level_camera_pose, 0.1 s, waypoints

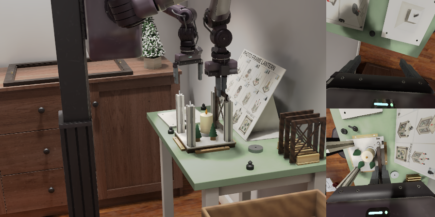R 194 498 1683, 0 100 0, 97 0 24, 7. L 93 546 2089, 0 100 0, -90 0 -43, 110. Base. Camera 682, -1 31 95, 100 4 0
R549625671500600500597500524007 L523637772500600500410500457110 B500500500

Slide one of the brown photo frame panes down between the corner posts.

R549629671500600500597500524000 B501499500
